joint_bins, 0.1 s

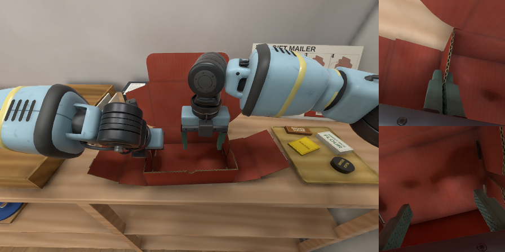R joints 129 17 -90 93 98 -92 75, 501 -33 936, 0 0 -100, 0 -100 0, 87. L joints 131 36 -101 122 -117 80 -89, 523 127 904, 52 0 -86, 1 -100 1, 2. Torso joints 350. Base. Head 1 41. Camera 216 1 1259, 75 1 -66, 1 -100 0

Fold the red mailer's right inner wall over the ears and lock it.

131 135 130 132 131 125 126 109 130 128 125 128 128 126 129 0 129 128 128 128 128 128
